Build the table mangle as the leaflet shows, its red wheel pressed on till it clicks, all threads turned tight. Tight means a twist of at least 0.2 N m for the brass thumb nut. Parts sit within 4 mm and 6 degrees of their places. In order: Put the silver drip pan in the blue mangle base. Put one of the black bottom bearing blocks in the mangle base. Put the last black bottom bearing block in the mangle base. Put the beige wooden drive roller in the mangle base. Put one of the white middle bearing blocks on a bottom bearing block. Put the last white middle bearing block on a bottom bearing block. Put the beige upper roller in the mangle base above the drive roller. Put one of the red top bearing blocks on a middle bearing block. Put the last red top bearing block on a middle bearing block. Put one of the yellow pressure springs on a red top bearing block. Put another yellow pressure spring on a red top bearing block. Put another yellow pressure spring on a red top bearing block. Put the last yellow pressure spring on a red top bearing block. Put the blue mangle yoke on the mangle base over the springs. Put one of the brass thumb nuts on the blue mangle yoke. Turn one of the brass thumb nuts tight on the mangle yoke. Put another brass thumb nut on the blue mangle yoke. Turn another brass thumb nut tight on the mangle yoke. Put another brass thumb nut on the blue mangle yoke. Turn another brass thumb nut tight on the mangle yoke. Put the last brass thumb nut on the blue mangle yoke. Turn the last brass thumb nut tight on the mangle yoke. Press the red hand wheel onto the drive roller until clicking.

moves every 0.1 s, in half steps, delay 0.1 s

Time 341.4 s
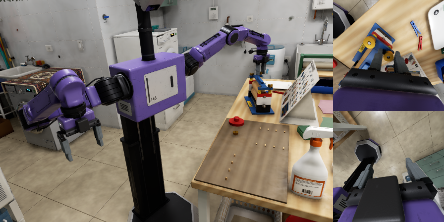C525 R427602404500600500428500431094e366588446 L648622635500600500588500547033e582547587

L500500500500348500500
L498498499498348499500
L498498499497350501500
L500498500497350501500
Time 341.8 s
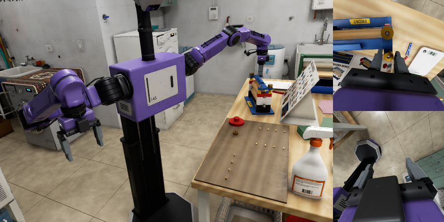C525 R427602404500600500428500431094e366588446 L648622635501600500524500597033e583548584

L500500500499350502500
L500500500500348500500
L500500500500348500500e510510483
L500500500500348500500
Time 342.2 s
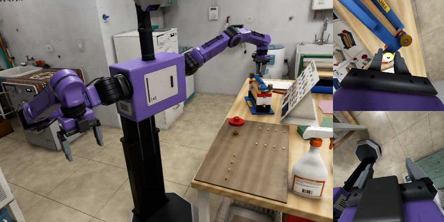C525 R427602404500600500428500431094e366588446 L648622635500600500446500584033e584550583

L500500500499348502500
L500500500500348500500
L500500500498348499500
L500500500500350500500
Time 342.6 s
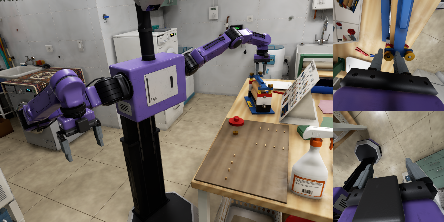C525 R427602404500600500428500431094e366588446 L648622635500600500401500516033e586551581

L500498500498350499500e508508490
L500498500500350500500
L500500500500348500500
L500500500500348500500
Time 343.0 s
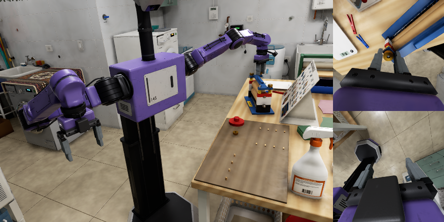C525 R427602404500600500428500431094e366588446 L648622635500600500421500438033e587552579

L500500500500366500500
L500500500500408500500
hold
hold
